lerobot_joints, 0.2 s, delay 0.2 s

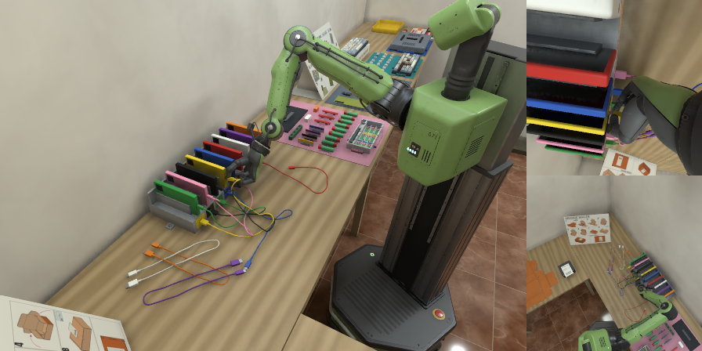R joints -41 123 118 -22 -52, 556 -363 89, 99 2 -12, -12 12 -99, 1, tips 17 35 107, 19 57 108, 7 45 63, -10 43 55. Torso joints 570. Base. Camera 895 421 789, -40 -66 -63, -84 54 -2
{"j1.pos": -40.5, "j2.pos": 123.0, "j3.pos": 117.9, "j4.pos": -21.7, "j5.pos": -52.2, "grip.pos": 1, "thumb_x.pos": 17.4, "thumb_y.pos": 35.1, "thumb_z.pos": 106.5, "index_x.pos": 18.5, "index_y.pos": 57.4, "index_z.pos": 107.6, "middle_x.pos": 6.6, "middle_y.pos": 44.8, "middle_z.pos": 63.1, "ring_x.pos": -10.1, "ring_y.pos": 42.9, "ring_z.pos": 55.5, "t1.pos": 570.0, "forward.pos": 0.0, "left.pos": 0.0, "turn_left.pos": 0.0}

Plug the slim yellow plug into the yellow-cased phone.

{"j1.pos": -41.1, "j2.pos": 123.8, "j3.pos": 117.5, "j4.pos": -22.5, "j5.pos": -53.3, "grip.pos": 0, "thumb_x.pos": 18.5, "thumb_y.pos": 47.8, "thumb_z.pos": 99.4, "index_x.pos": 20.8, "index_y.pos": 47.0, "index_z.pos": 101.4, "middle_x.pos": 6.7, "middle_y.pos": 44.4, "middle_z.pos": 63.1, "ring_x.pos": -10.0, "ring_y.pos": 42.5, "ring_z.pos": 55.8, "t1.pos": 570.0, "forward.pos": 0.0, "left.pos": 0.0, "turn_left.pos": 0.0}
